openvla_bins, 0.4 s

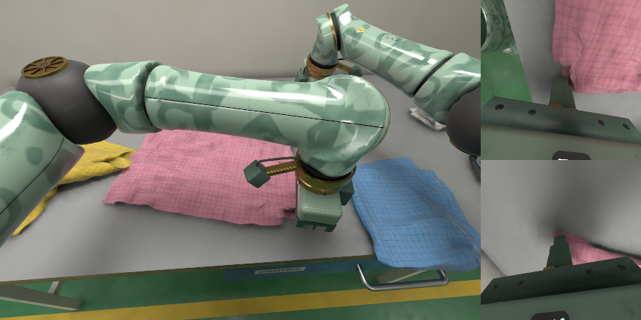R 182 -152 575, -4 50 86, 5 87 -50, 0. L 111 101 349, 5 67 74, 19 -74 65, 0. Base. Head 0 48. Camera 488, 0 -67 -74

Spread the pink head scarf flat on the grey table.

128 131 131 128 128 128 0 128 129 129 128 128 128 0 128 128 128 128 128
